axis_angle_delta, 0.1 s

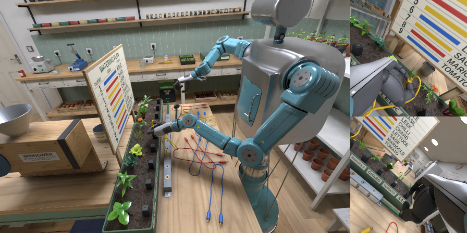R 444 -332 175, 36 0 -93, 93 0 36, 12, tips 17 28 106, 18 66 108, 6 44 74. L 609 6 142, 60 -74 -31, -71 -67 21, 1, tips 16 -36 105, 18 -58 110, 7 -46 62. Base. Camera 479 717 652, 1 -84 -54, -100 3 -7

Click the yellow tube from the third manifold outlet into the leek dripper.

right position: 0.0 0.0 0.0; gripper: 1.2; thumb: 0.0 -0.1 0.1; index: 0.0 0.0 0.0; middle: 0.0 0.0 0.0
left position: -0.2 0.0 0.1; rotation: -0.14 0.99 0.00 7.1; gripper: 0.1; thumb: 0.3 -1.2 -0.6; index: 0.4 1.5 -1.0; middle: 0.0 0.0 0.0
base: 0.0 0.0 0.0
